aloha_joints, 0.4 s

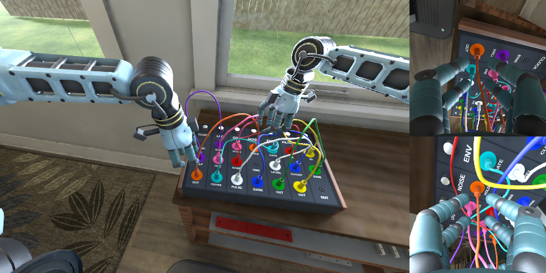R joints 109 30 -108 78 -62 81 22, 531 -114 168, -7 18 -98, -93 -38 0, 21, tips 19 -18 131, 19 18 131, -19 18 131, -19 -19 131. L joints 120 49 -109 126 -72 71 88, 379 102 171, 5 -19 -98, 96 27 0, 21, tips 19 19 131, 19 -19 131, -19 -18 131, -19 18 131. Torso joints 600. Base. Camera 132 14 538, 66 12 -75, 18 -98 0
[2.097, 0.852, -1.907, 2.201, -1.251, 1.234, 1.543, 0.19, 0.019, 0.019, 0.131, 0.019, -0.019, 0.131, -0.019, -0.018, 0.131, -0.019, 0.018, 0.131, 1.904, 0.521, -1.889, 1.368, -1.081, 1.413, 0.377, 0.18, 0.019, -0.018, 0.131, 0.019, 0.018, 0.131, -0.019, 0.018, 0.131, -0.019, -0.019, 0.131, 0.600, 0.000, 0.000, 0.000]

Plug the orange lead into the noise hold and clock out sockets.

[2.196, 0.759, -1.845, 2.091, -1.096, 1.399, 1.529, 0.19, 0.019, 0.019, 0.131, 0.019, -0.019, 0.131, -0.019, -0.018, 0.131, -0.019, 0.018, 0.131, 2.024, 0.461, -1.895, 1.328, -1.066, 1.521, 0.407, 0.19, 0.019, -0.018, 0.131, 0.019, 0.019, 0.131, -0.019, 0.017, 0.131, -0.019, -0.018, 0.131, 0.601, 0.000, 0.000, 0.000]
